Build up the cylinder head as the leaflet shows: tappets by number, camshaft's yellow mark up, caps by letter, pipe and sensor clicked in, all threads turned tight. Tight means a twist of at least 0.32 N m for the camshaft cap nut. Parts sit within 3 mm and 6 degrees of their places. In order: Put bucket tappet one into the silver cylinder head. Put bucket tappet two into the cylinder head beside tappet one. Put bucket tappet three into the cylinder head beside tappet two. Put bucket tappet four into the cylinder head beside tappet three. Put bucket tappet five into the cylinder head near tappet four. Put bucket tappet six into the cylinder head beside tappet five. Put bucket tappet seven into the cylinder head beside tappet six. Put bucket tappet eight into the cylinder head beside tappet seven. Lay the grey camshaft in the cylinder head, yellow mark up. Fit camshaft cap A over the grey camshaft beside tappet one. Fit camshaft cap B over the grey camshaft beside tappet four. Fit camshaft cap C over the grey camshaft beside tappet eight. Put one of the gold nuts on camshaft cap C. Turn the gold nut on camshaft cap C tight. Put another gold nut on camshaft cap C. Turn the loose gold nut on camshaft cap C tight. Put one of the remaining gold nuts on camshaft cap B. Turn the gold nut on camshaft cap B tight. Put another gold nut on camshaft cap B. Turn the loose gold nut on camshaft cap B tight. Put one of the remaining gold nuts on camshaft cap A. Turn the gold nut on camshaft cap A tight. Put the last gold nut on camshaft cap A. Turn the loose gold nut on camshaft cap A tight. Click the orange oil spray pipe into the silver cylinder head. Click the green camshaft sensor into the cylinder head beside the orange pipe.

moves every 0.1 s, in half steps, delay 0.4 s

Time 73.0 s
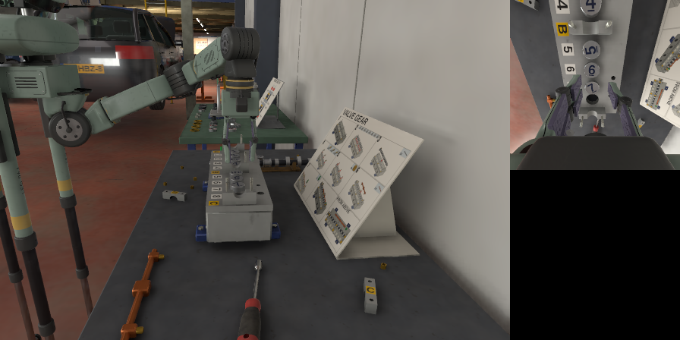C519 R488555446500600500600500509045e441519517

R514498621
R514498617
R514498617
R513496620
R513496620501500502503
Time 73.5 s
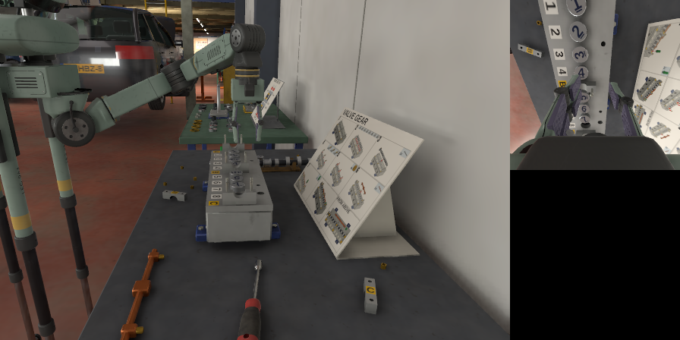C519 R492552478501600499600499509048e433519539

R513496620
R514498617
R514498617502498499500
R514498621
R513504620
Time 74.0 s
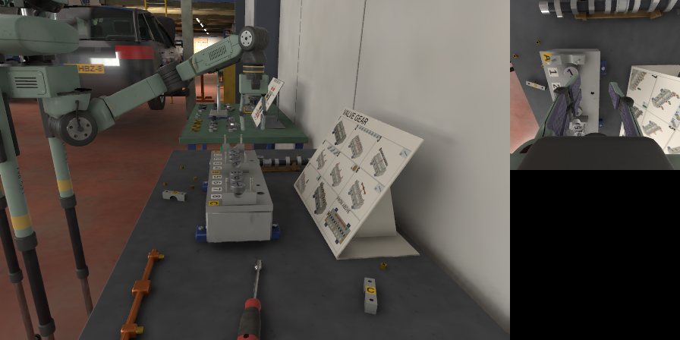C519 R496551511500600499600500508050e424521555

R515514619
R514530612
R513550606
R511574589
R509590570e487530523
